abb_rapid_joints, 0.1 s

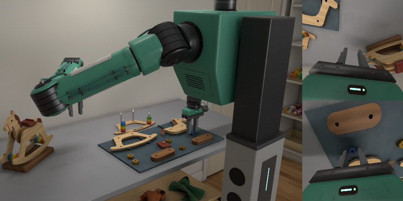R joints 61 47 -110 124 -133 70 -91, 344 -185 32, 0 0 -100, 0 100 0, 34. L joints 47 53 -53 102 66 -95 40, 561 333 176, 0 -1 -100, 1 100 -1, 34. Torso joints 722. Base. Camera -683 951 673, 73 -61 -31, -64 -77 2
T_ROB_R: MoveAbsJ [60.6,46.9,-110.0,124.0,-132.7,70.0,-91.1], vmax, fine, tool0;
T_ROB_R: g_MoveTo 34.2;
T_ROB_L: MoveAbsJ [47.0,52.9,-53.4,102.4,66.5,-94.7,40.0], vmax, fine, tool0;
T_ROB_L: g_MoveTo 34.2;
Set_torso [721.6];
Set_base [0.0,0.0,0.0];

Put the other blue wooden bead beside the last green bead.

T_ROB_R: MoveAbsJ [59.8,46.5,-110.3,122.9,-133.6,69.2,-91.2], vmax, fine, tool0;
Set_base [0.1,0.2,0.0];
